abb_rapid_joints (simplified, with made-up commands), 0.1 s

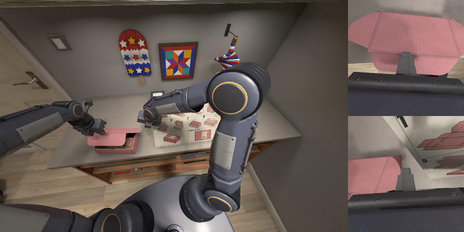R joints -43 29 -16 110 -16 27 61, 458 2 164, 35 23 -91, -30 -89 -35, 0. L joints 5 16 9 105 -25 51 -3, 463 230 184, 20 -6 -98, -31 -95 0, 0. Torso joints 491. Base. Head -18 50. Camera 45 -23 700, 61 -20 -77, -31 -95 0
T_ROB_R: MoveAbsJ [-42.6,28.9,-15.6,110.0,-16.0,27.3,60.5], v10, fine, tool0;
T_ROB_R: g_MoveTo 0.0;
T_ROB_L: MoveAbsJ [4.6,15.6,8.5,105.3,-24.8,51.1,-2.6], v10, fine, tool0;
T_ROB_L: g_MoveTo 0.0;
Set_torso [490.8];
Set_base [0.0,0.0,0.0];
Set_head [-18.1,50.0];

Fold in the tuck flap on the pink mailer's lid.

T_ROB_R: MoveAbsJ [-42.7,28.8,-15.6,110.1,-16.0,27.3,60.6], v10, fine, tool0;
T_ROB_L: MoveAbsJ [4.5,15.2,8.5,105.3,-24.5,51.6,-2.7], v100, fine, tool0;
Set_base [0.0,0.1,0.0];
Set_head [-18.0,50.0];
